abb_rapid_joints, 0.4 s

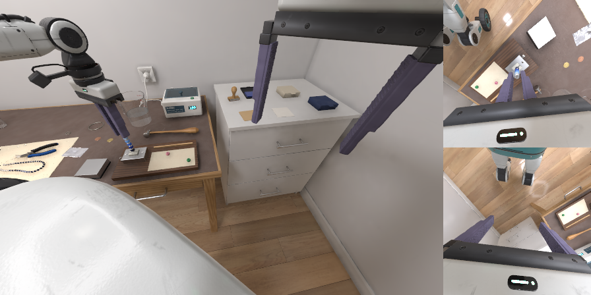R joints 134 2 -96 75 -46 97 -106, 369 51 309, 0 0 -100, 0 100 0, 128. L joints 41 116 -40 108 110 -88 9, 279 541 145, 0 0 -100, -14 99 0, 21. Torso joints 228. Camera 138 46 451, 60 40 -69, 55 -83 0
T_ROB_R: MoveAbsJ [134.3,1.7,-96.1,75.5,-46.0,96.8,-105.8], vmax, fine, tool0;
T_ROB_R: g_MoveTo 128.0;
T_ROB_L: MoveAbsJ [41.1,116.3,-39.7,108.1,109.8,-88.1,8.6], vmax, fine, tool0;
T_ROB_L: g_MoveTo 20.8;
Set_torso [227.8];

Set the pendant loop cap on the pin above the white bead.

T_ROB_L: MoveAbsJ [42.2,117.4,-36.7,106.2,111.5,-92.5,3.7], vmax, fine, tool0;
